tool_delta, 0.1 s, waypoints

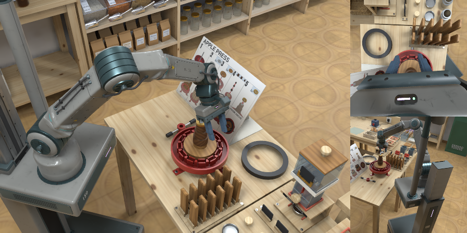R 146 923 868, 25 92 -30, -77 0 -64, 50. Base. Camera 1936, 0 70 72, 100 0 0

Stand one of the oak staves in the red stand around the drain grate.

R543509544498467511500 B500500499
